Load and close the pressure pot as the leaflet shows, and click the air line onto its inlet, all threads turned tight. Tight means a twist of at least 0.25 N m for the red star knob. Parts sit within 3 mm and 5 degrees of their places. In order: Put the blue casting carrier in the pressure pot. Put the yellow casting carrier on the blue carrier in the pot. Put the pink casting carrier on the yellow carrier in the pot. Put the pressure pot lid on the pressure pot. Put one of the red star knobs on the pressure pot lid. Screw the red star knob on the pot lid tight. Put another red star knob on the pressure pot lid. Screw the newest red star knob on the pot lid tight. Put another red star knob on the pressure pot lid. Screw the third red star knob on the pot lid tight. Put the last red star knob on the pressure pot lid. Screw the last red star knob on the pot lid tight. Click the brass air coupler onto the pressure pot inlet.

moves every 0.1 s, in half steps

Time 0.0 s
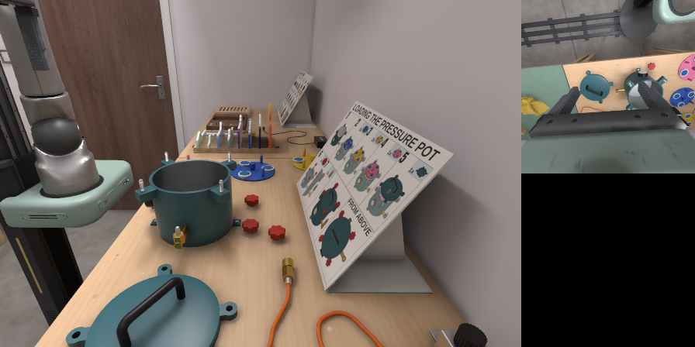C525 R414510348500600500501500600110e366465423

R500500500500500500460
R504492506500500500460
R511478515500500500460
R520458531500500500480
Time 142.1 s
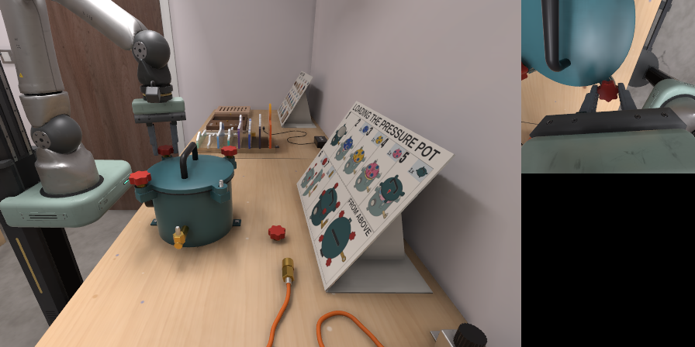C525 R441562410500600500403500477035e364463434

R500500500500608500500
R500500500500610500500
R500500500500610500500
R500500500500608500500
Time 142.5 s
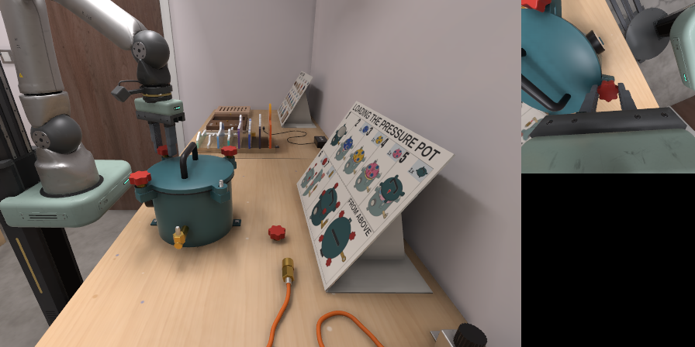C525 R441562410500600500418500557035e364463434

R500500500500610500500
R500500498500610500500
R500500498500608502500
R500500498500608502500
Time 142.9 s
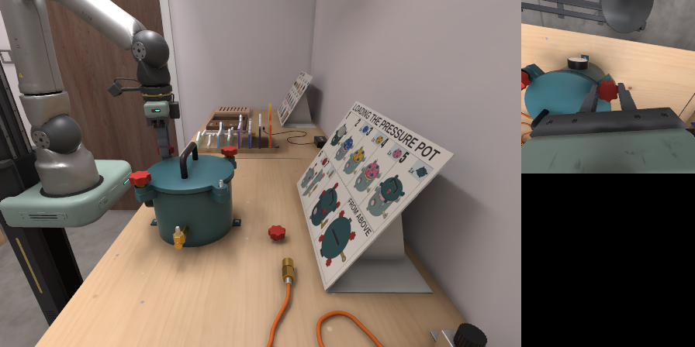C525 R441562410500600500488500599035e364463434

R502500498500610500500
R502500498500610500500
R502500498500610500500
R500500498500610500500
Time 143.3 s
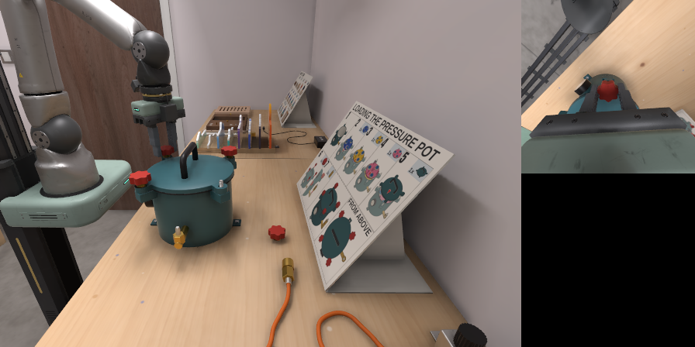C525 R441562410500600500567499575035e364463434

R500500496500610502500
R500500496500610502500
R500500496500610502500
R500500496500608502500
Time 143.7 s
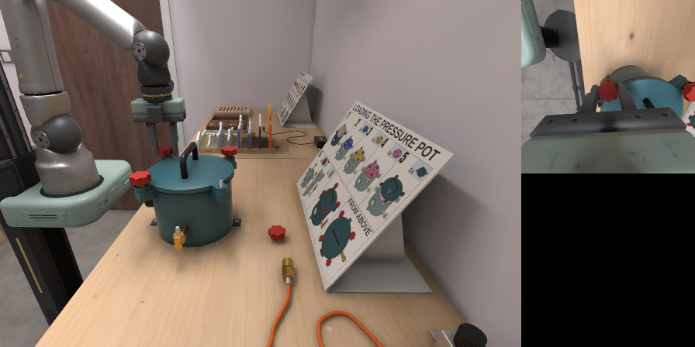C525 R441562410501600500600499499035e364463434

R500498496500608502500
R500498496500606502500
R498498496500592502500
R498498496500574502500
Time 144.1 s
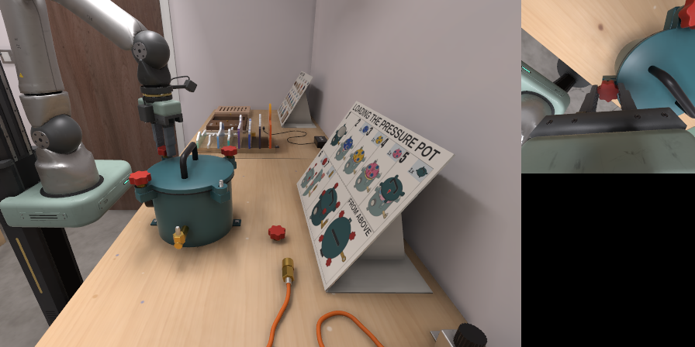C525 R441562410501600500570499429035e364463434

R498498496500558502500
R498498496500548502500
R498498498500538502500
R498498498500528502500
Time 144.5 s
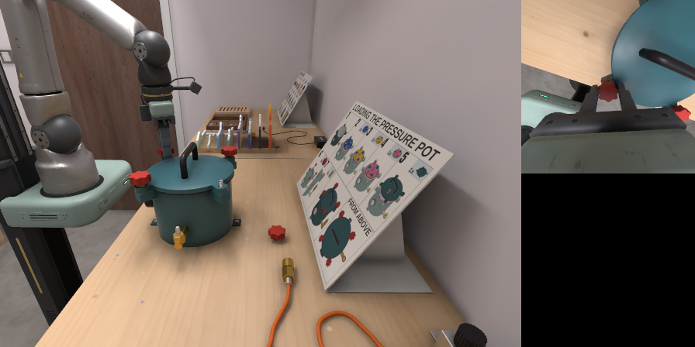C525 R441562410500600500541500409035e364463434

R498498498500518500500
hold
hold
R498498498500506500517
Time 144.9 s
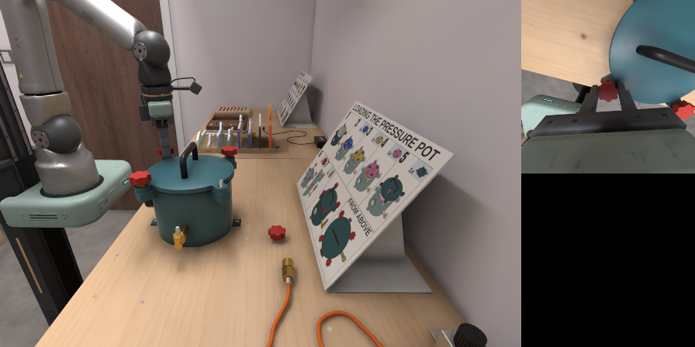C525 R441562410500600500536500407035e364463434

hold
hold
hold
R500498500
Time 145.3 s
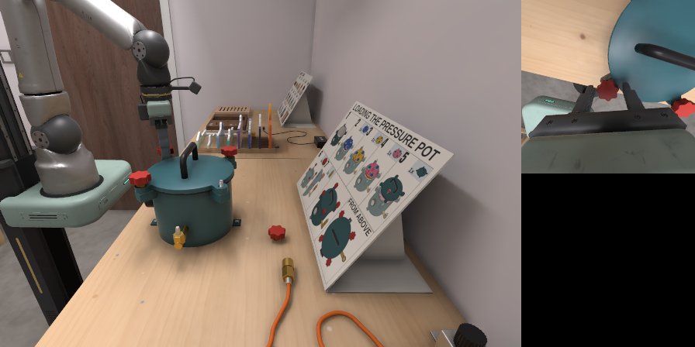C525 R441562410501600500534500406052e364463434

R502482498
R506464498500498500500
R520442491500486500500
R537428480500472500500
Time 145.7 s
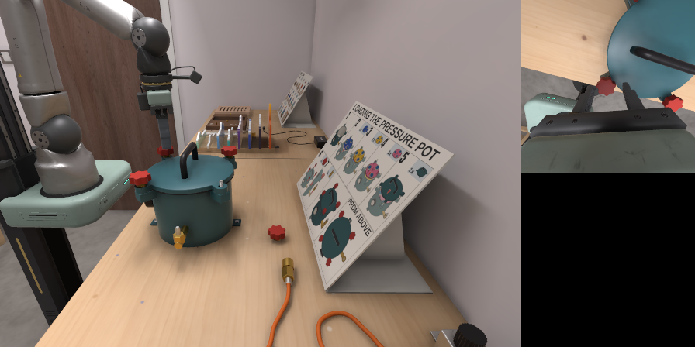C525 R443554409501600500538500408052e362463435

R557434469500462502500
R570446463500454502500
R582464458500448500500
R588478456500444500500
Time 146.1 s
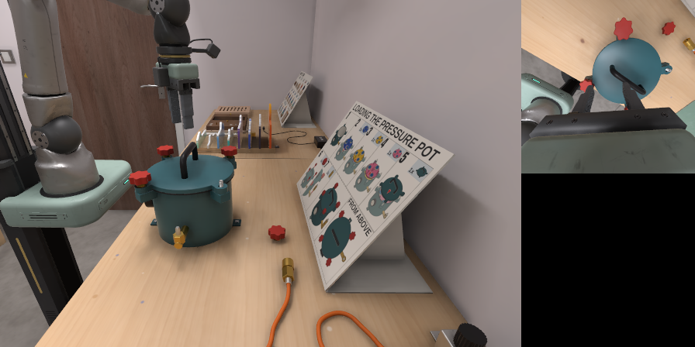C525 R458542401500600500567500426052e375465432

R592488454500442500500
R592496454500444500500
R590504454500444500500e593540473
R590516454500444498500
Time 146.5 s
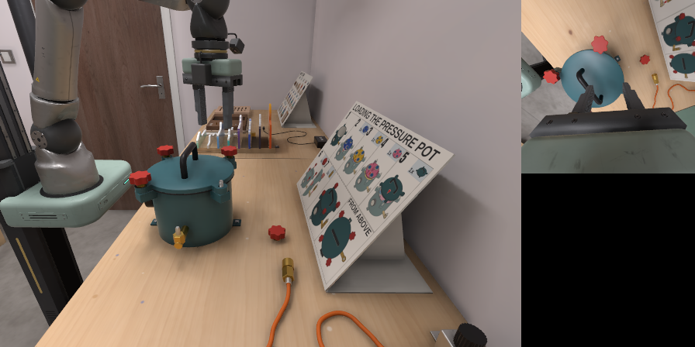C525 R478540391499600500592501462052e396472426

R586532458500442498500
R578548458500438500500
R570568465500438500500
R557580471500438498500
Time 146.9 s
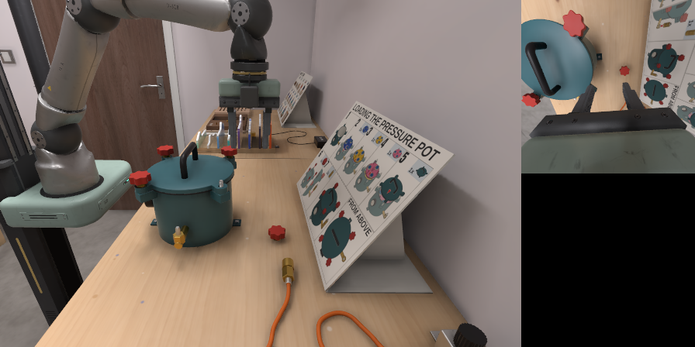C525 R496551382499600500600501508052e413485417

R543588476500442498500
R535594482500446498500
R531598484500446498500
R527596487500448500500
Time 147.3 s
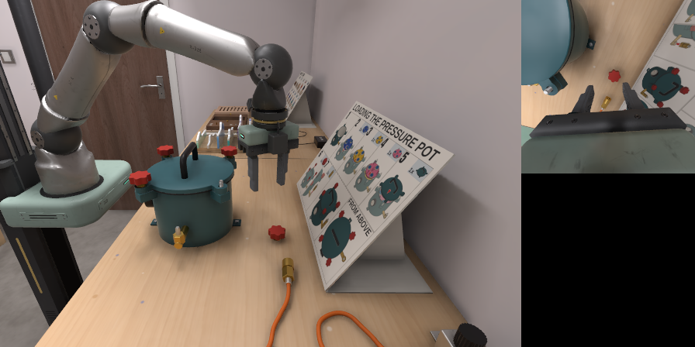C525 R505571377500600500587500550052e423495410

R523592487500452500500
R520586491500458498500
R512566493500476498500
R506542498500492500500
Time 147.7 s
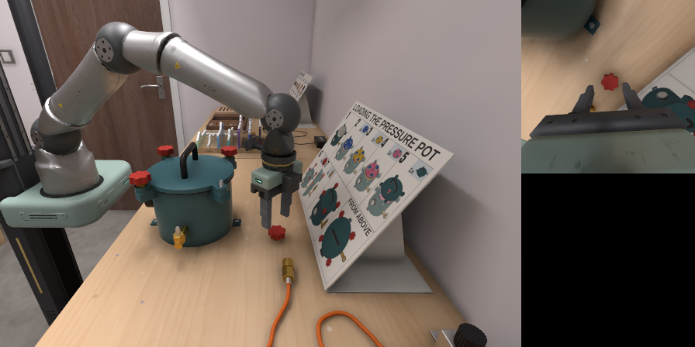C525 R509590375500600500568500573052e428504406

R502520500
hold
hold
hold
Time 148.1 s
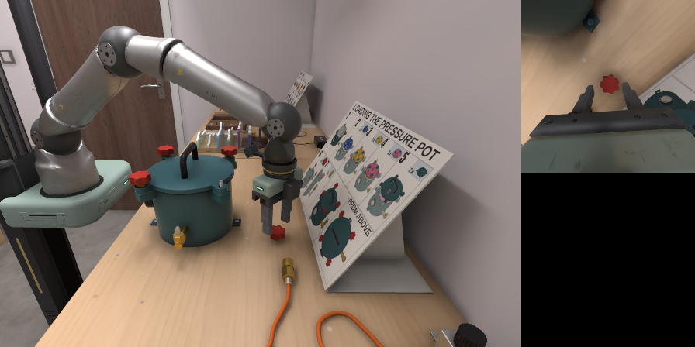C525 R509592375500600500568500574052e429505406

R502512502
R504526504
R504532502
R502526500
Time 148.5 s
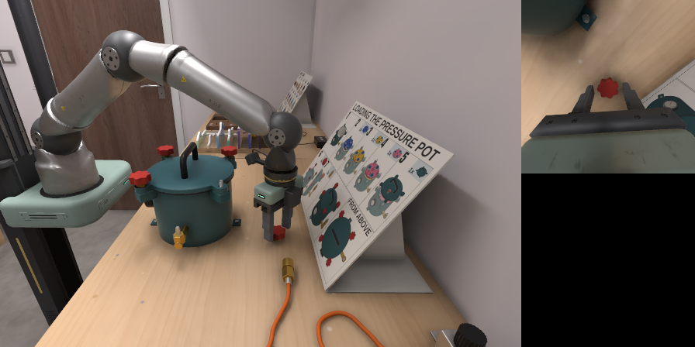C525 R510598375500600500568500574052e431507405

R500516500
R500506500500500498500
R500500500
hold
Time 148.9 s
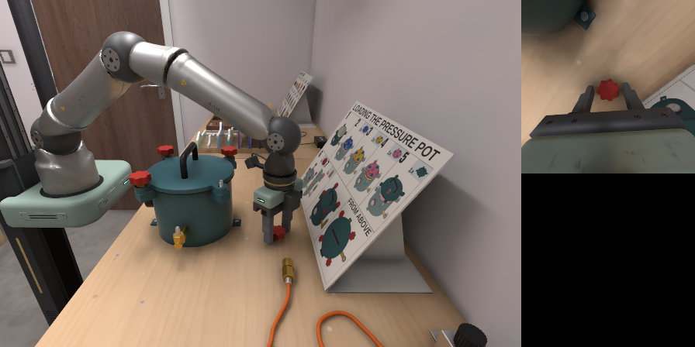C525 R510599375501600500568499574052e431507405

R500500500500500500460
R500500500500500500460
R500500500500500500462
hold
R500496500
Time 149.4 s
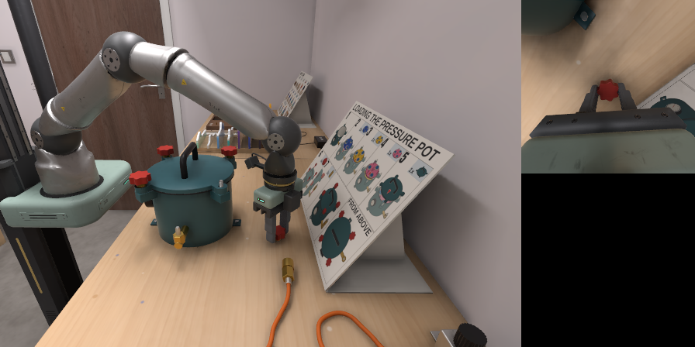C525 R510599375501600500568499574036e431507405

R500480500
R498462500500496500500
R494446500500480500500
R492438498500460500500
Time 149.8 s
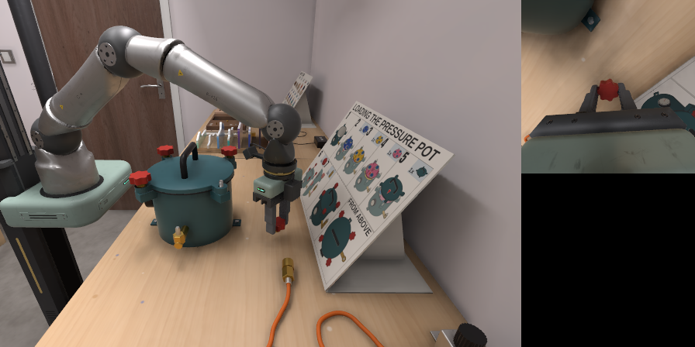C525 R509591375501600500562499578036e429504406

R488436497500438500500
R484440497500424502500
R482442497500418502500
R482442497500416500500
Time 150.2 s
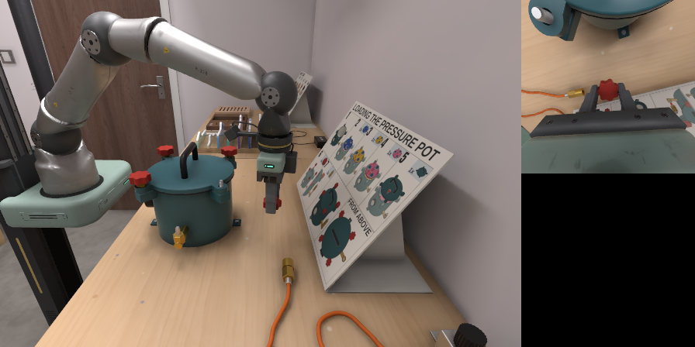C525 R506577375500600500512500599036e423498404

R478446495500416500500
R472450495500416500500
R468454496502416500500
R462456494502416502500e459474480
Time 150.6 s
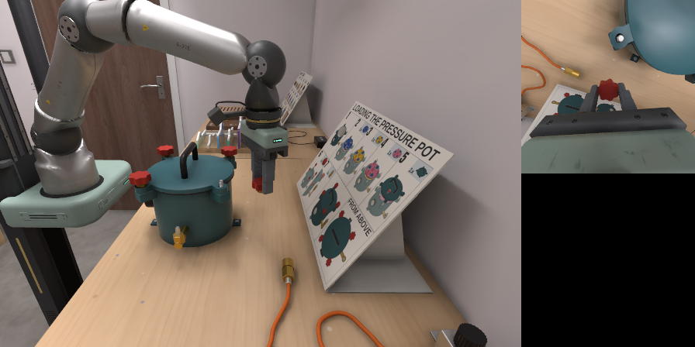C525 R500566374500600501449500586036e415492401

R458462492500416500500
R453464490500416500500
R450468492500418500500
R451472490500418500500
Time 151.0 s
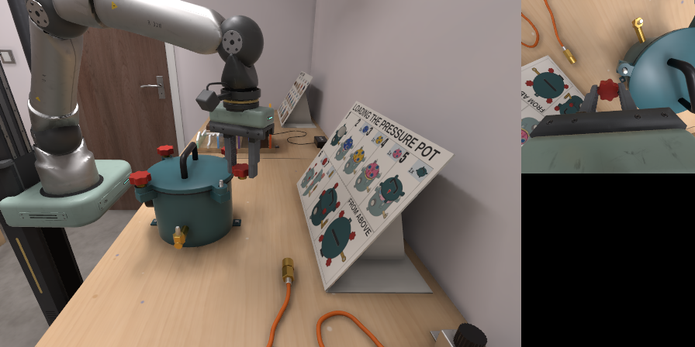C525 R490558372500600500407500538036e404485398

R456478492500420500500
R464490494500430502500
R474506495500456502500
R484518497502484500500
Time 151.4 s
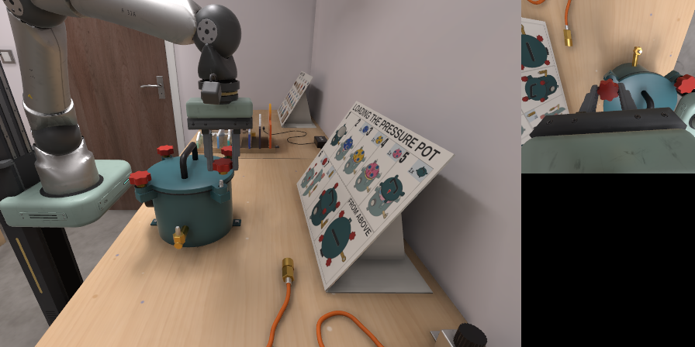C525 R481556370499600500401499489036e397481397

R492514498
R498504500500500500500
hold
R500500500
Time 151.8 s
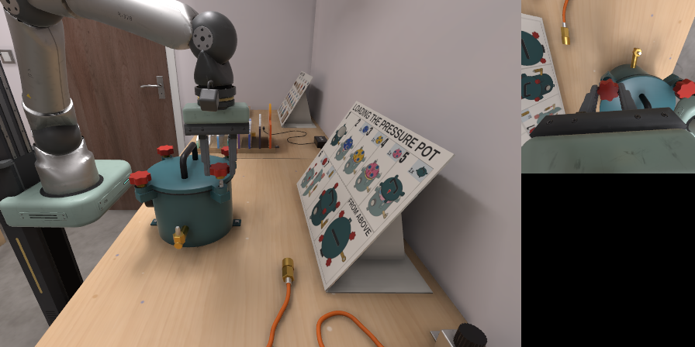C525 R480558370500600500401500487036e396481397

hold
R500504502
R502508502
R502510502
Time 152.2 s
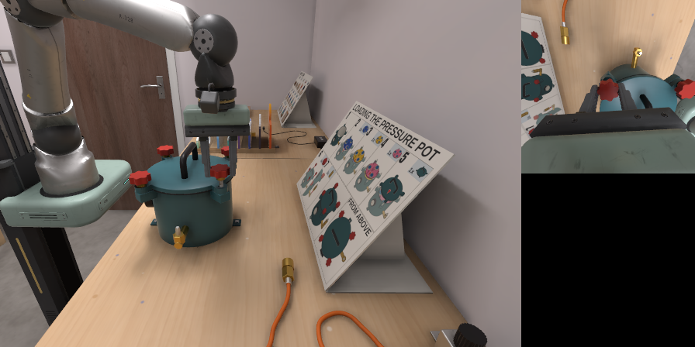C525 R480559370499600500401500487036e396481396

R500512500
R500512500
R500510500
R500510500
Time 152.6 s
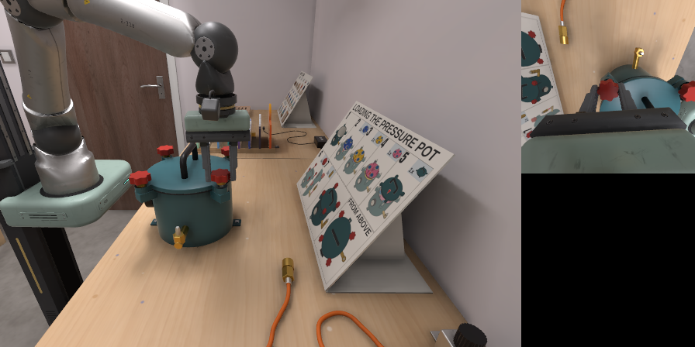C525 R480561371500600500401500487036e396482396

R500508500
R500508500
R500500500
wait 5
R500500500500500500510
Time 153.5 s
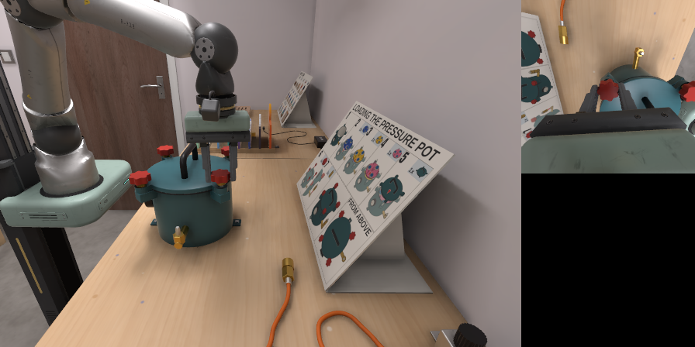C525 R480561371500600500401500487036e397482396

R500500500500498500500
R500502498500486500500
R500504496500472500500
R500504498500458498500
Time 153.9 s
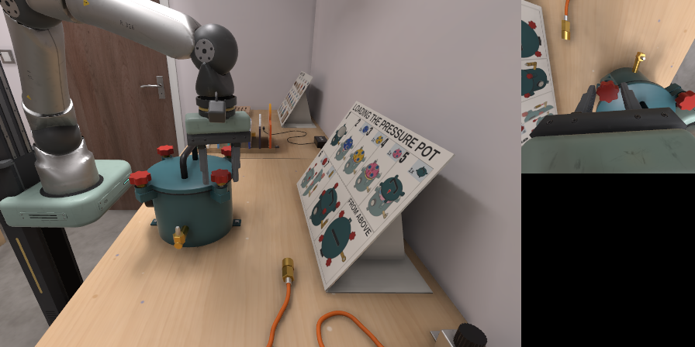C525 R480562370500600500404500472046e396482395

R500504498500448498500
R498502498500454500500
R500500500500466500500
R500500500500482500500
